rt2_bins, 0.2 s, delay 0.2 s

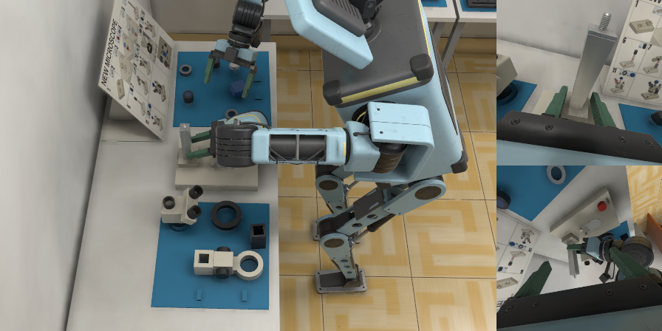R 436 -79 217, 27 58 -76, -91 43 0, 110. L 534 54 101, 91 0 -42, 0 -100 0, 44. Base. Camera 370 1084 1585, 0 -55 -84, -100 -1 1

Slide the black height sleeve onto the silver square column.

0 128 128 128 128 128 128 0 109 148 138 127 152 131 126 128 128 128
